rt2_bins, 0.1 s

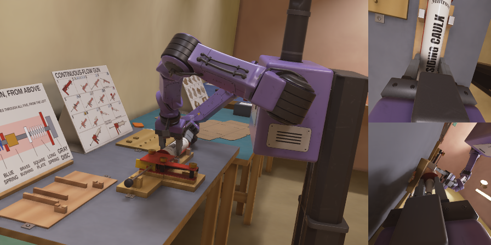R 348 -370 41, 0 99 -15, -64 12 76, 27. L 379 -208 52, -7 -41 -91, -98 19 0, 48. Base. Camera 227 1367 492, 7 -98 -21, -99 -10 12

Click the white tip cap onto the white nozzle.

0 130 127 130 128 128 128 159 128 128 128 128 128 128 135 128 128 128
